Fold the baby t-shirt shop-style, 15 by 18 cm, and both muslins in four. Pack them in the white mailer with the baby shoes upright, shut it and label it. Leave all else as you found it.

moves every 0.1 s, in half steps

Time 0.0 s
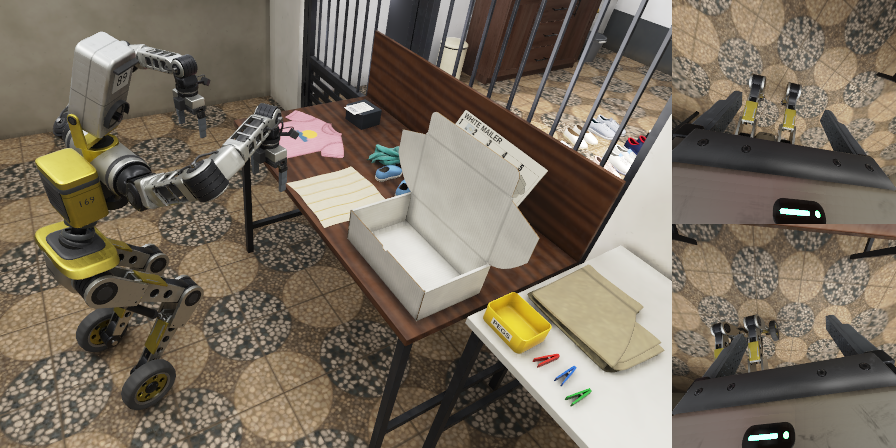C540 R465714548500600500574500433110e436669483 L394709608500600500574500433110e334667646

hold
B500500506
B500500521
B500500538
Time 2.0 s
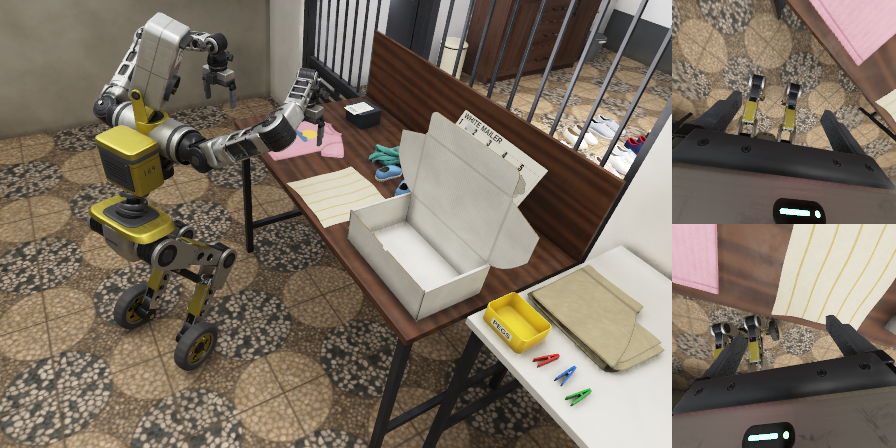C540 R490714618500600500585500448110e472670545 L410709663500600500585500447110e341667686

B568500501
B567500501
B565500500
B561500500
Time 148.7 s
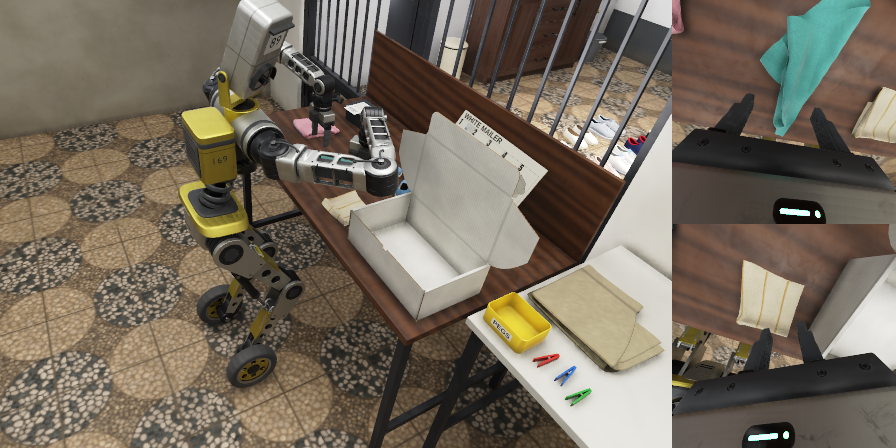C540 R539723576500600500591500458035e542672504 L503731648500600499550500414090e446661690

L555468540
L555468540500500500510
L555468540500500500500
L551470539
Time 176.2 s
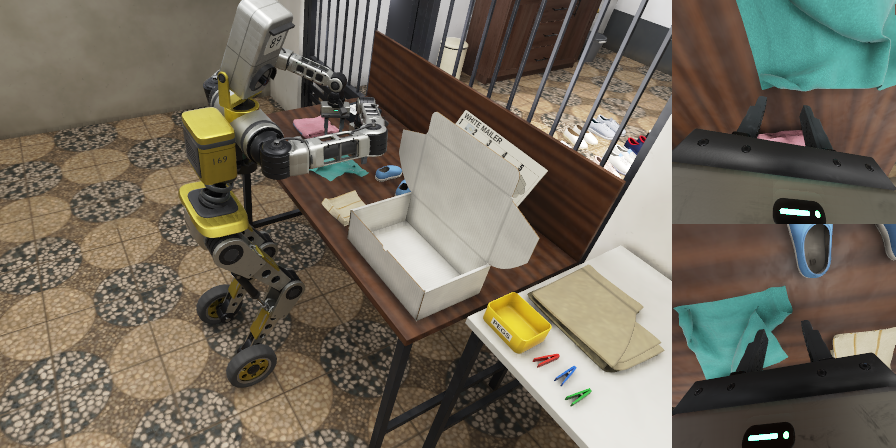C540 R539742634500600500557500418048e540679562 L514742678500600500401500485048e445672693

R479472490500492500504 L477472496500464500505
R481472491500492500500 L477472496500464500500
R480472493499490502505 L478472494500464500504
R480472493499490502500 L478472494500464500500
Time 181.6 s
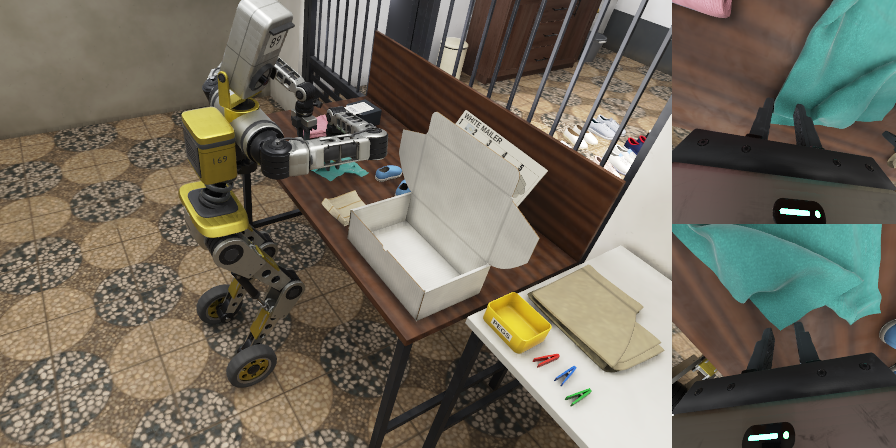C540 R515751627500600500591500542029e541682561 L485748664500600500562500421029e426667698

R502506504500466500503 L469512481500486500500
R502506504500466500500e498498506 L467514480499486502500
R502506504500466500500 L467514480499484502504
R502506504500466500500 L467512480500484500500
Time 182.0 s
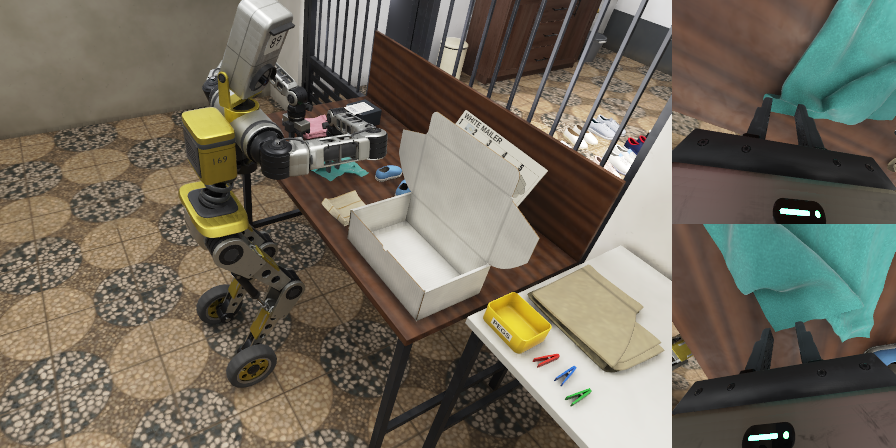C540 R515752628500600500574500567032e541682562 L477751659500600499571500430033e423669698

R500506503500468500500 L470512482500488500500
R502502501500480500500 L481508489500492500500
R502500501500492500503
hold
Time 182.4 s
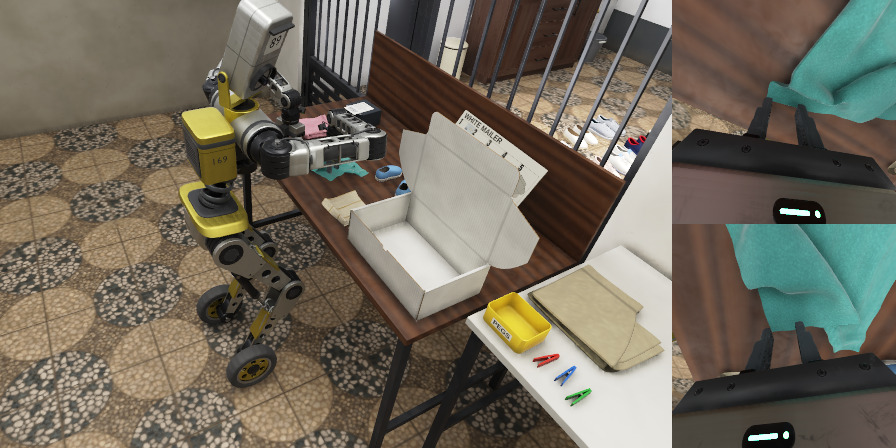C540 R515753628500600500563500578033e540683562 L473753656500600500576499435033e421670699

hold
hold
hold
R500512500 L500512500e502516501
R500524500 L500524500e503526503
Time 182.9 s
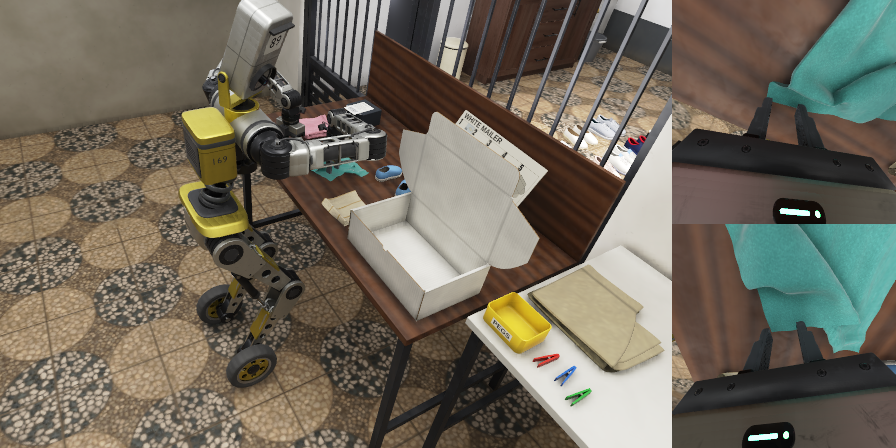C540 R515753628500600500563500578035e540683562 L473753656500600500576500435033e421672699

R502530501 L502530501e507524501
R500528500 L500528500e504522501
R501520498 L498520499
R500512500 L500512500
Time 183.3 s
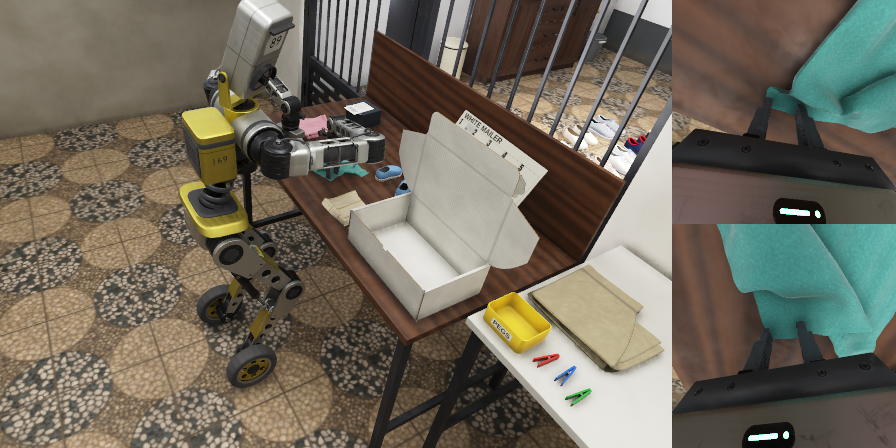C540 R516759628500600500563500578035e540686563 L473760656500600500576500435033e422676699

R500510500 L502508501
R500510500 L502508501
R500506500500500500497 L500506500
hold
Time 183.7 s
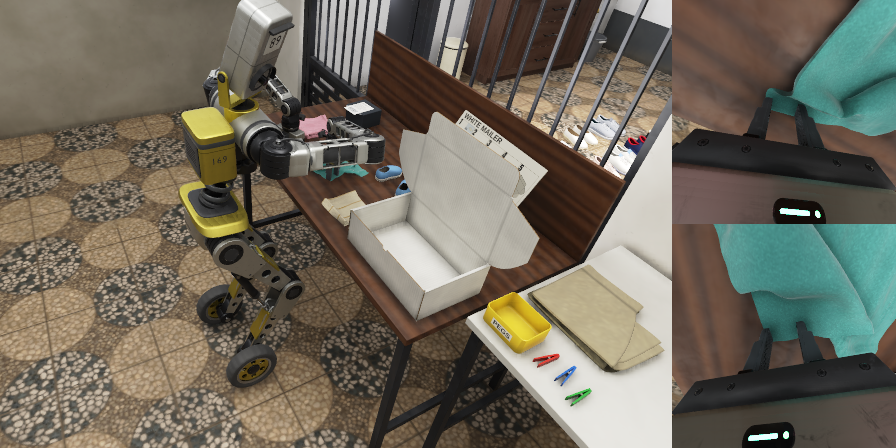C540 R516761628500600500563500578035e540687563 L473761656500600500576500435033e422677699

hold
hold
hold
R500504500500500500497 L500506500500500500495
hold
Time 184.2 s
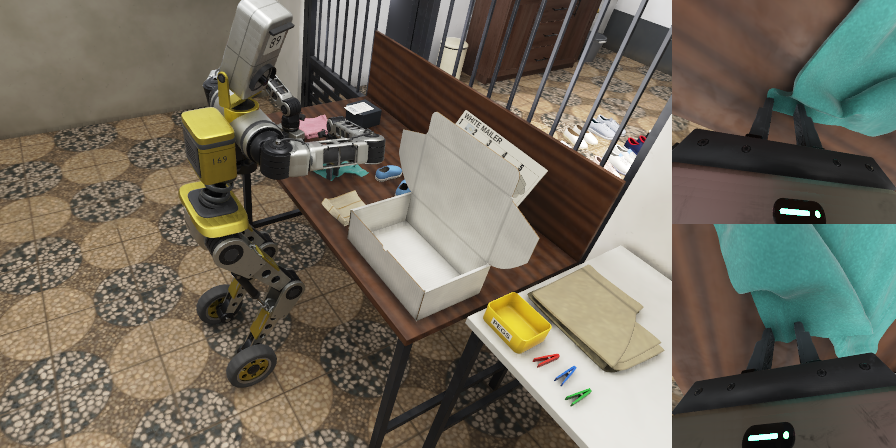C540 R516761628500600500563500578029e540687563 L473761656500600500576500435028e422677699

hold
hold
R500504500500500500494 L499506502499500502495
hold
hold
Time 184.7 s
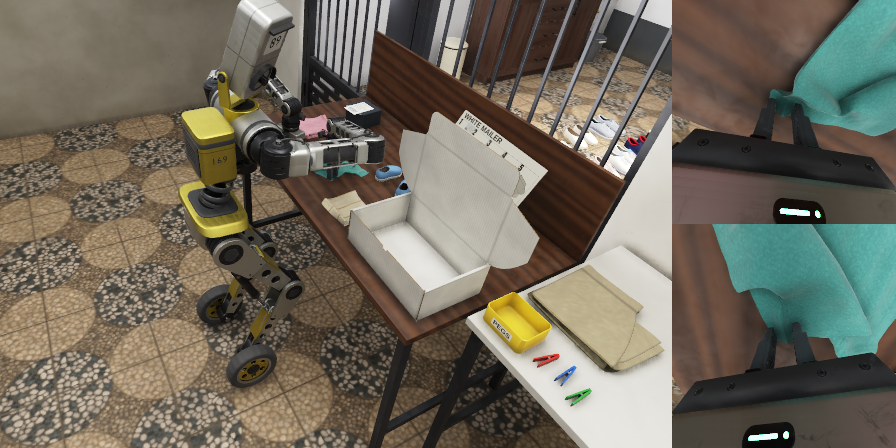C540 R516761628500600500563500578023e540687563 L473761656500600500576500435024e422677699

hold
R500504500500500500496 L500506500500500500495
hold
hold
hold
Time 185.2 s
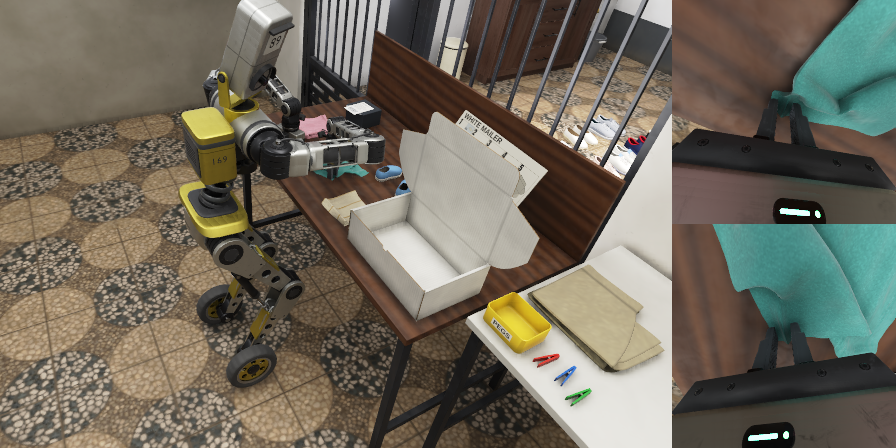C540 R516761628500600500563500578020e540687563 L473761656500600500576500435019e423677699

R500504500499500502494 L499506502500500500495
hold
hold
hold
R500504500500500500496 L500506500500500500496
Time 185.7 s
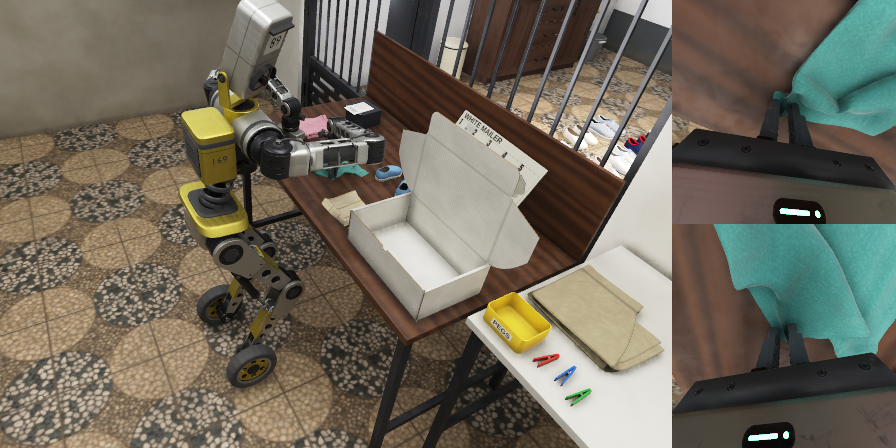C540 R516761628500600500563500578014e540687563 L473761656500600500576500435014e422677699

hold
hold
hold
R500504500500502500497 L499506502499502502497
hold
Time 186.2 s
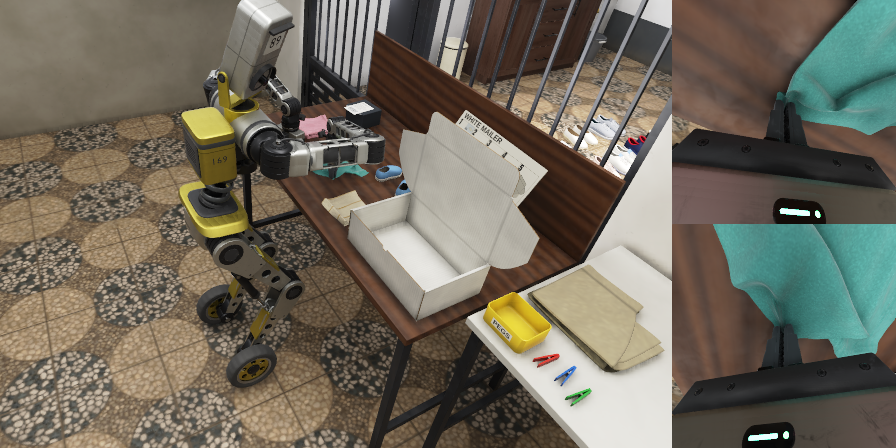C540 R516761628500600500563500578003e540687563 L473761656500600500575500434004e422677699

R500504497500500500504 L499506502500500500504
hold
R500504500497500500495 L498506499500500500495
hold
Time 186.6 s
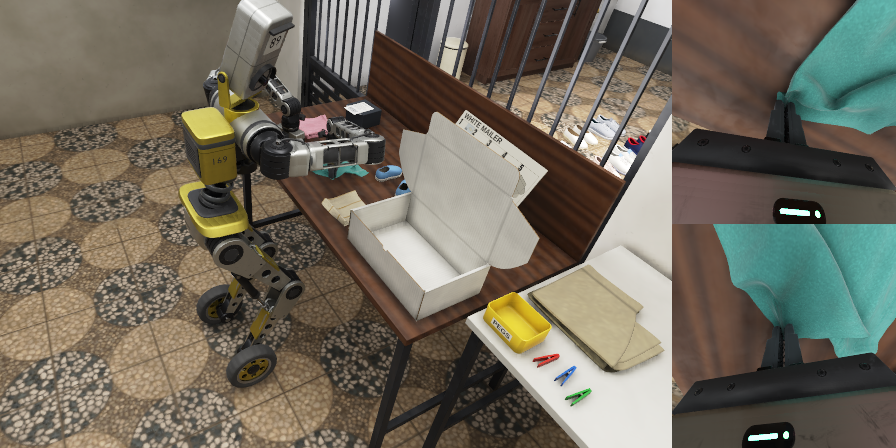C540 R516761628500600500563500578004e540687563 L473761656501600500575500434002e422677699

R500504500500500500500
hold
hold
hold
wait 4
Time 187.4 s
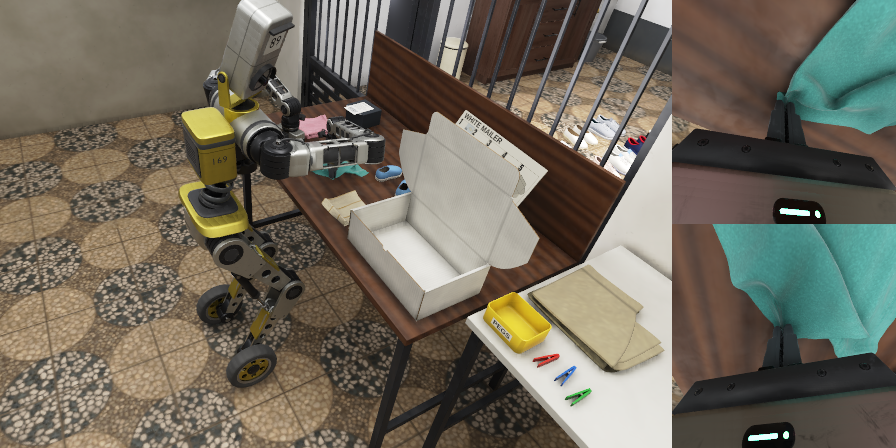C540 R516761628500600500563500578002e540687563 L473761656501600500575500434002e422677699

R501484496500502500500 L504486501499502502500
R502464494500506500500 L509464502499504502500
R501452496500508500500 L510452504500506500500
R500450494499508502500e505468494 L510452504500506500500
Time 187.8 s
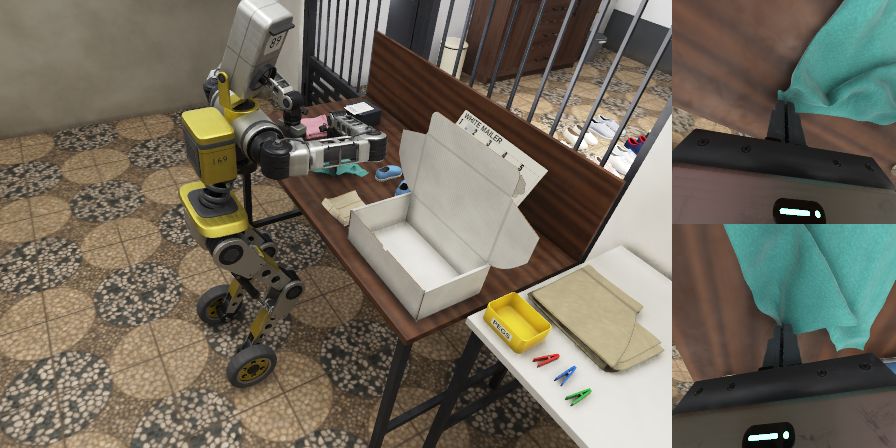C540 R516753627500600500566500575002e541684561 L475753657500600500573500432002e421674699

R500452494499508502500e504466493 L513452503500506500500e497488497
R502452494500508500500 L513452503500506500500e501476496
R505454497503508497500 L516454506501506498500
R508454499502508494500 L522454511504508495500
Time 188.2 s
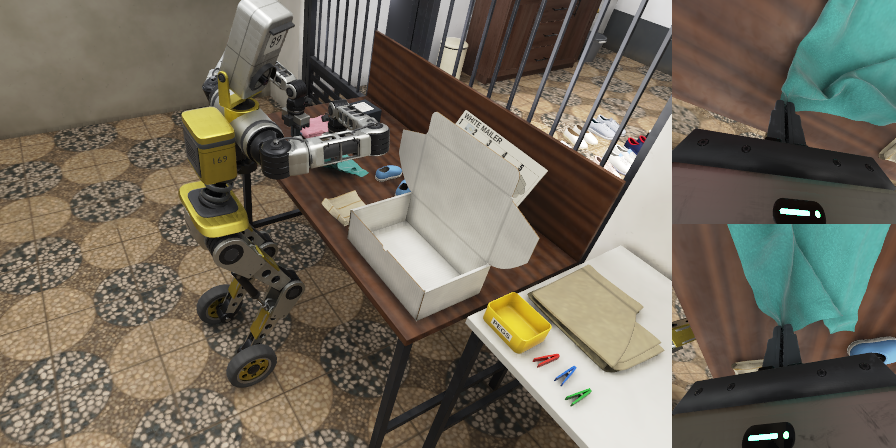C540 R517742626501600501571498571002e542677559 L478742658501600501570499428002e421669699

R511456499501508496500 L525456514504508495500
R513456500504508495500 L525456514504508495500
R511456499504508495500 L526456512504508495500
R510454501502508494500 L526456512504508495500
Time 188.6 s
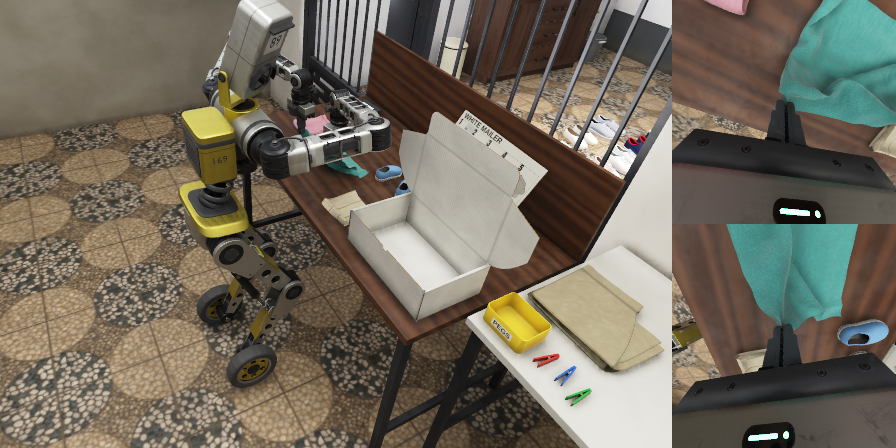C540 R519734626505600503574495567002e542672557 L483734661505600503566499425002e421666698

R510456501502510494500 L526456512504508495500
R511456502504510495500 L526454512502508494500
R513456500504508495500 L525456514502508494500e500478494
R511454499504508495500 L525456514504508495500
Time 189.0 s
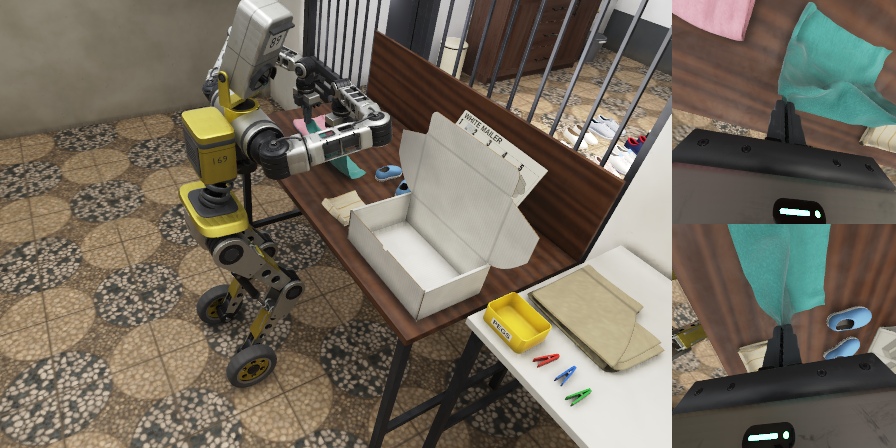C540 R522722626509599505579489561002e541666556 L489722664509599505560499420002e422662697

R510454501504508495500 L526456512504506495500
R510456501502508494500 L525454511504506495500
R511456502502506494500 L521454513504506495500
R512456505504504495500e493472496 L521456513504506495500
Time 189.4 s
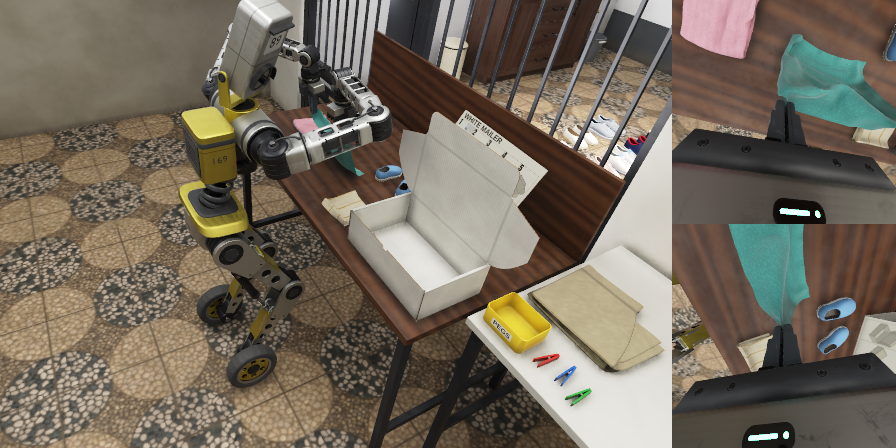C540 R524714627513599507581485557002e541661555 L494714666512599507557499418002e423658696

R513454506504504495500 L521456513504504495500
R513454506504504495500 L521456510504504495500
R510456506503504497500 L519456511504504495500
R512456505503504497500 L519454511502504494500
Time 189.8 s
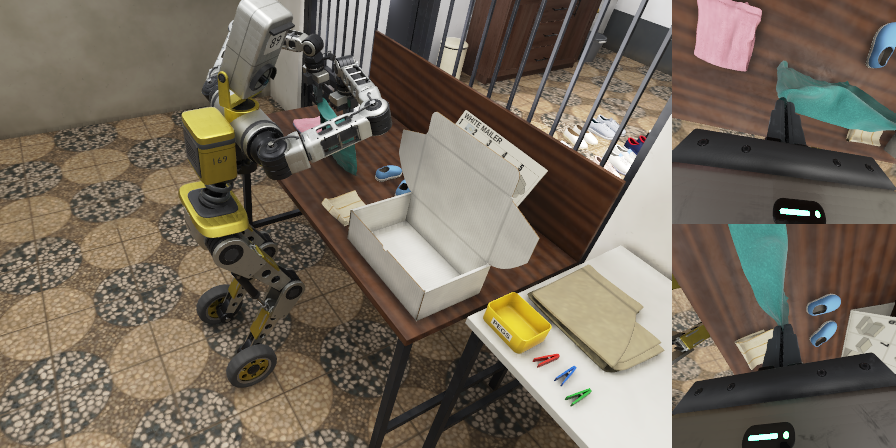C540 R527702628516598509582481553002e539656554 L499702669516598510554499416002e424655694

R512456505504504495500 L519456511504504495500
R513454506504504495500 L519456511504504495500e506478490
R513456506504504495500 L519454511504504495500
R510454506502504494500 L519454511504504495500
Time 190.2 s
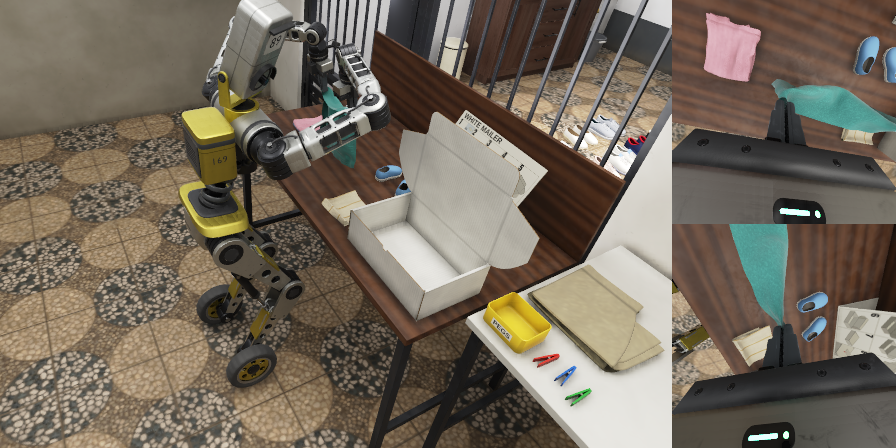C540 R529694629519597511583478551002e537652554 L502694671520597511552500414002e426651692

R510454506502504494500 L521456513504504495500
R512458505504504495500 L519460511
R509476502e493484499 L510474506501502498500
hold
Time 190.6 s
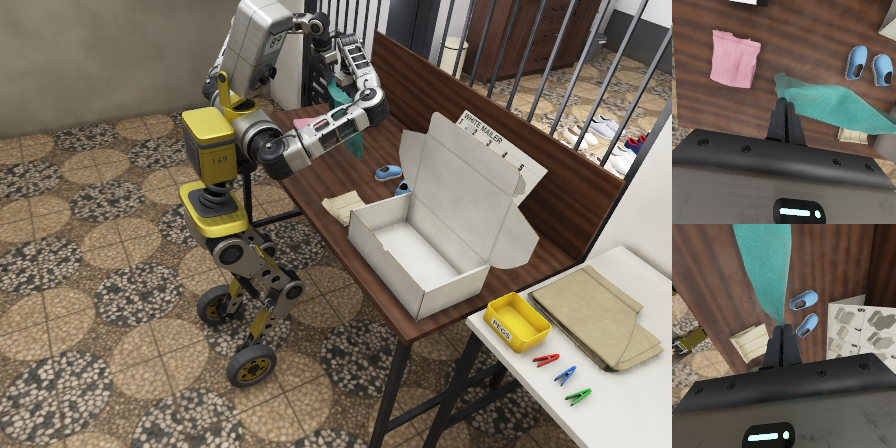C540 R531685630522597513584474548002e535648555 L506685674522597513550500413002e428648691

R499500502 L500500500
hold
hold
hold
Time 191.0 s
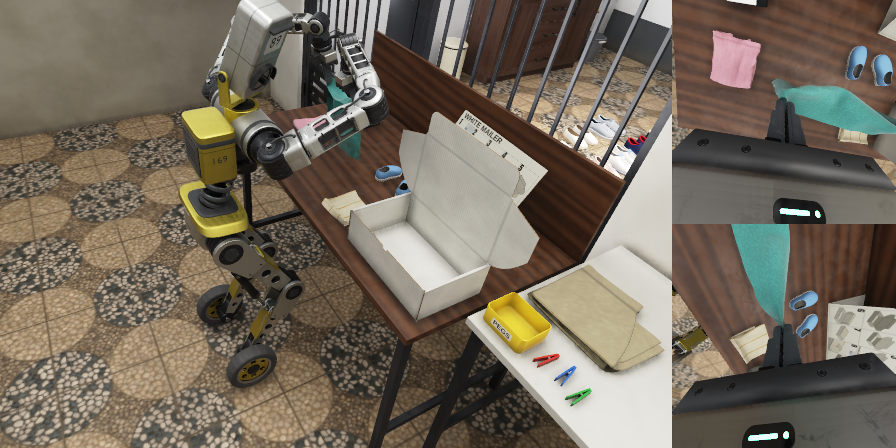C540 R531685630522597513584474548002e535648555 L506685674522597513550500413002e428648691

hold
hold
hold
hold
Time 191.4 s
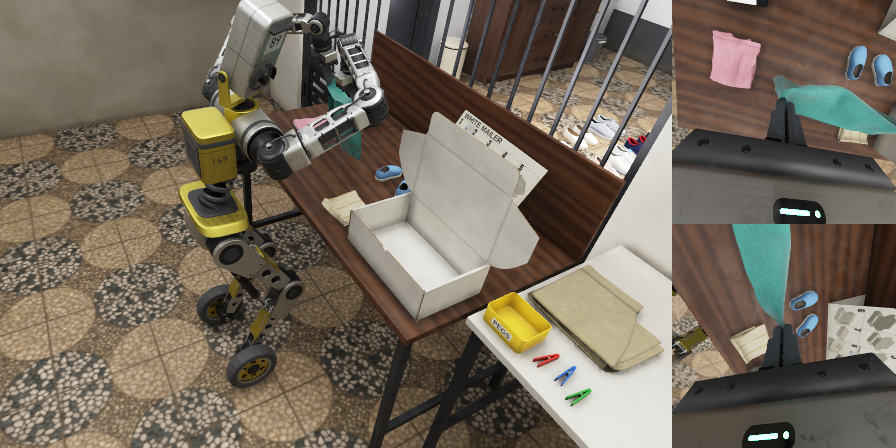C540 R531685630522597513584474548002e535648555 L506685674522597513550500413002e428648691

hold
hold
hold
hold
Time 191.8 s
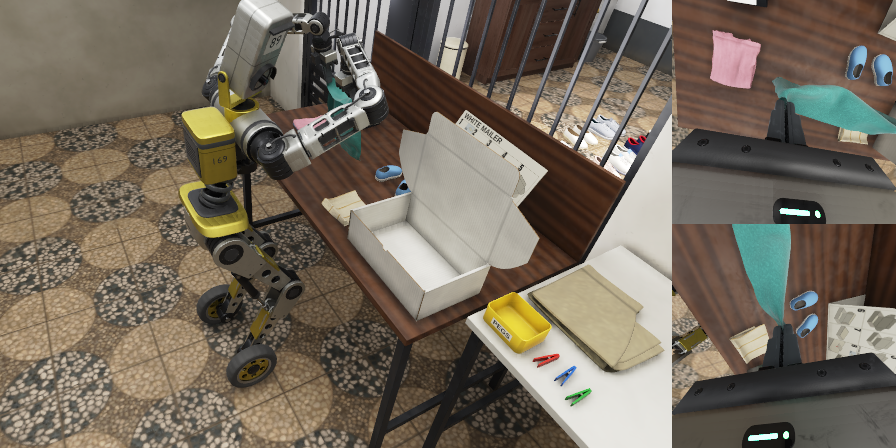C540 R531685630522597513584474548002e535648555 L506685674522597513550500413002e428648691

hold
hold
hold
hold
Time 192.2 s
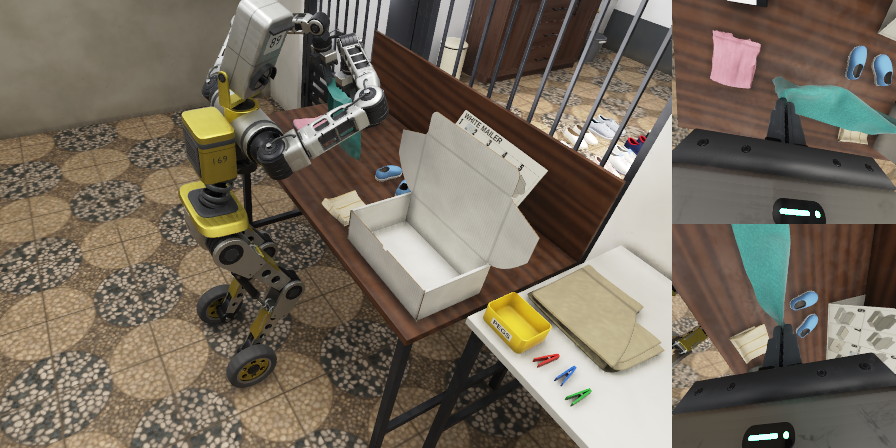C540 R531685630522597513584474548002e535648555 L506685674522597513550500413002e428648691

hold
hold
hold
hold
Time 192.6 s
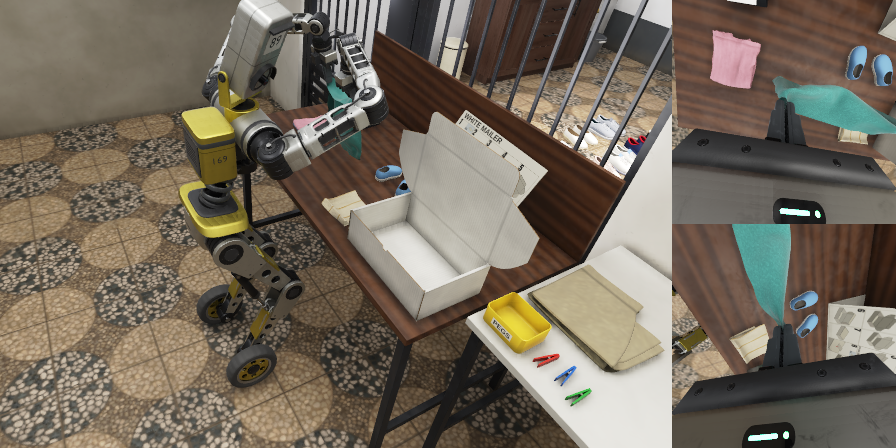C540 R531685630522597513584474548002e535648555 L506685674522597513550500413002e428648691

hold
hold
hold
hold
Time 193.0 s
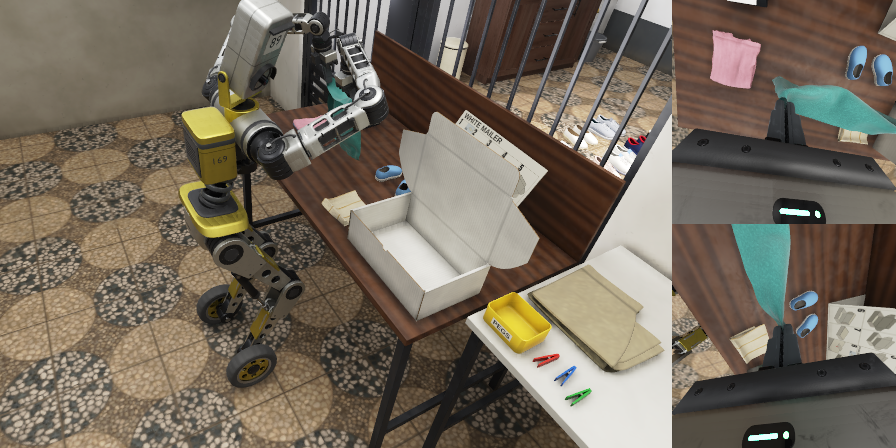C540 R531685630522597513584474548002e535648555 L506685674522597513550500413002e428648691

R516502512 L517502514501500498500
R534504524501500498500 L532504527501500496500
R543508530501500496500 L539508534
R542506528502500494500 L538506533503500497500
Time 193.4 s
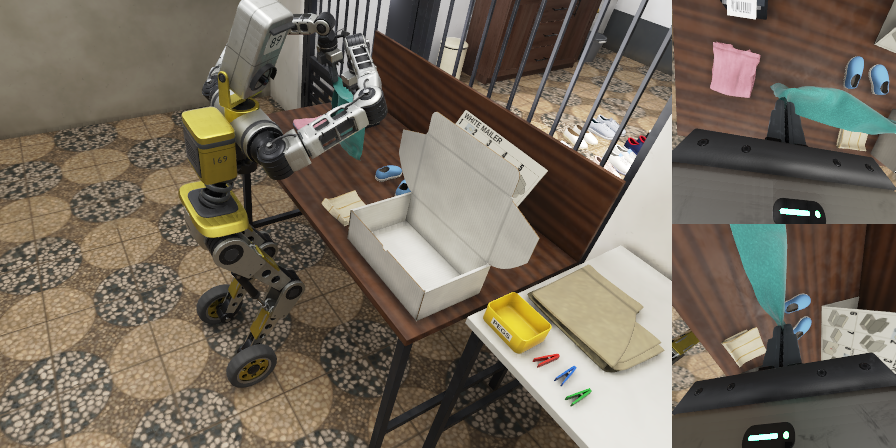C540 R538686635524596513583473548002e535649558 L513686679524596513550500413002e431649691

R537504527 L536506531
R539504528503500497500 L538506533503500497500e521500494
R540506530503500497500 L538506533501500496500e519500493
R536508526503500497500 L533508529501500496500
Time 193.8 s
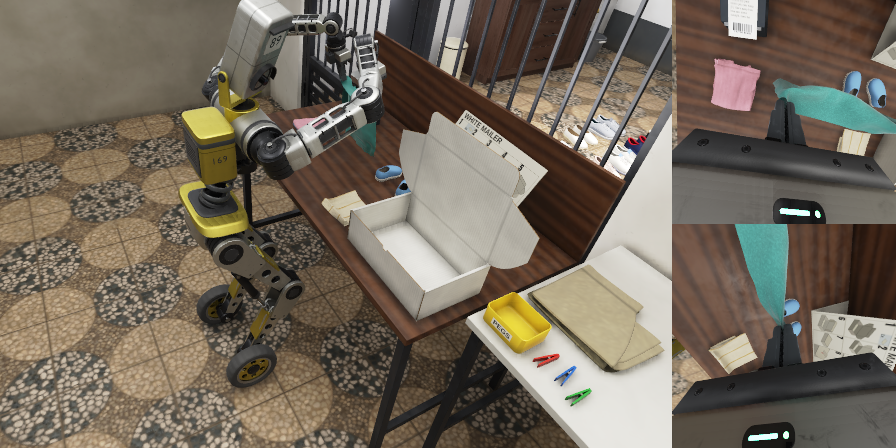C540 R547688641526596515583470548002e533651562 L521688686526595515550500413002e436650689

R519520514501500498500 L520520517501500498500
R505532504499500502500 L505532504500500503500
R496538499e508512497 L494538498
R493540496499500504500e508510494 L493538496497500503500
